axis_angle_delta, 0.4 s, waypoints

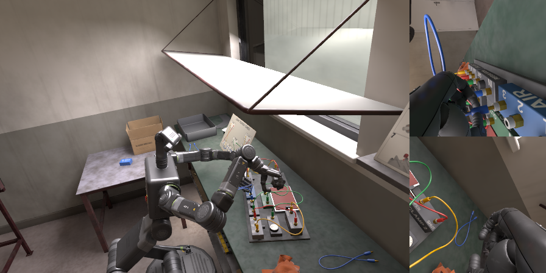R 511 -430 284, -4 -37 -93, 99 -12 0, 13, tips 17 27 107, 17 67 108, 7 43 74, -10 41 66, -21 39 60. L 526 -139 85, 51 -57 -65, 74 67 -1, 0, tips 16 -35 106, 19 -57 109, 6 -45 63, -10 -43 56, -22 -41 51. Base. Camera 65 -1258 1025, 18 89 -42, 96 -26 -13

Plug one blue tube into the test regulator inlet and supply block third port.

right position: 0.0 0.0 0.0; thumb: 0.0 0.0 0.0; index: 0.0 0.0 0.0; middle: 0.0 0.0 0.0; ring: 0.0 -0.1 0.0; little: 0.0 0.0 0.0
left position: 0.1 0.4 -1.1; rotation: 0.95 0.28 0.14 0.5; gripper: 0.0; thumb: 0.4 -2.2 -1.4; index: 0.5 2.3 -1.7; middle: 0.0 0.0 0.0; ring: 0.0 0.1 0.0; little: 0.1 0.1 0.1
base: 0.0 0.0 0.0
